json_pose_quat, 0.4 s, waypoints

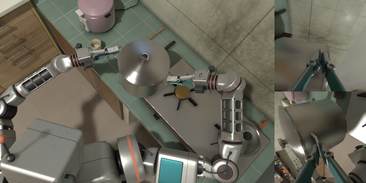R 417 -540 325, 47 70 -53, -38 -38 -84, 7. L 634 -323 326, 5 -100 -1, 0 -1 100, 8. Camera 111 -254 1195, 31 -12 -94, -26 -96 4
{"right": {"position": [0.417, -0.540, 0.325], "rotation": [0.470, -0.822, 0.299, -0.116], "gripper": 0.007}, "left": {"position": [0.634, -0.323, 0.326], "rotation": [0.703, 0.711, 0.018, 0.017], "gripper": 0.008}}

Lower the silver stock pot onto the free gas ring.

{"right": {"position": [0.381, -0.613, 0.322], "rotation": [0.482, -0.839, 0.238, -0.083], "gripper": 0.000}, "left": {"position": [0.553, -0.372, 0.323], "rotation": [0.707, 0.707, -0.022, -0.020], "gripper": 0.000}}
